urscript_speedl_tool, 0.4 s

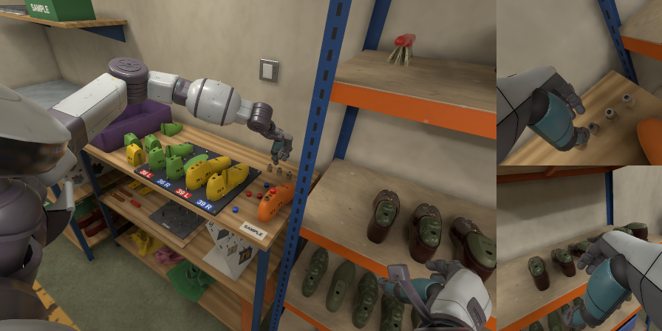R 325 431 273, 2 72 70, 97 -19 17, 80, tips 21 8 153, 30 108 155, 6 108 154. L 157 581 906, 2 100 3, -70 4 -71, 26, tips 21 -35 153, 30 -81 154, 6 -81 155. Base. Camera 1514, 2 57 82, 100 -4 0

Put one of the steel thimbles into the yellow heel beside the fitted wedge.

speedl(in_tool([0.000, 0.000, 0.000, 0.00, 0.00, 0.00]), a=5) # right
rq_move(84) # right
set_thumb([0.000, 0.000, 0.000]) # right
set_index([0.000, 0.000, 0.000]) # right
set_middle([0.000, 0.000, 0.000]) # right
speedl(in_tool([0.003, 0.005, 0.053, 0.00, 0.00, 0.00]), a=5) # left
rq_move(199) # left
set_thumb([0.000, 0.000, 0.000]) # left
set_index([0.000, 0.000, 0.000]) # left
set_middle([0.000, 0.002, -0.003]) # left
set_base([0.000, 0.000, 0.000])
